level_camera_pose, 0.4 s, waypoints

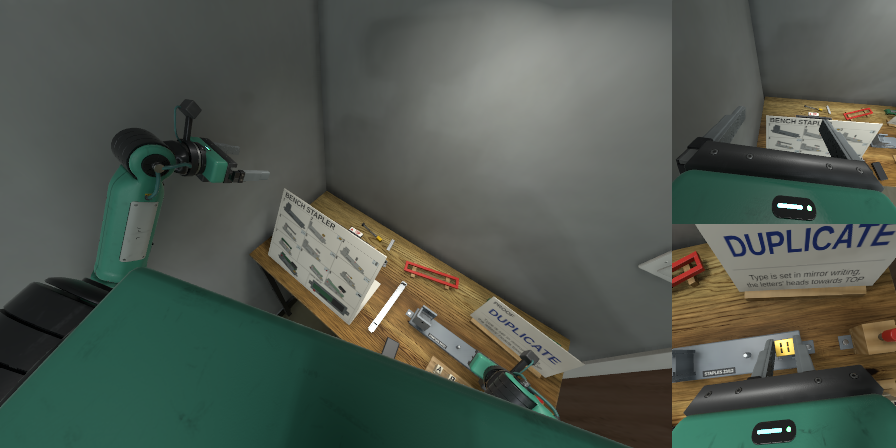R 437 781 93, 35 83 43, 77 0 -63, 27. L -213 362 463, 53 57 63, 73 9 -68, 110. Base. Camera 836, 0 80 60, 100 0 0
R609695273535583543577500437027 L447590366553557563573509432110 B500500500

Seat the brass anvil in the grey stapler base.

R609697273535584542577500436000
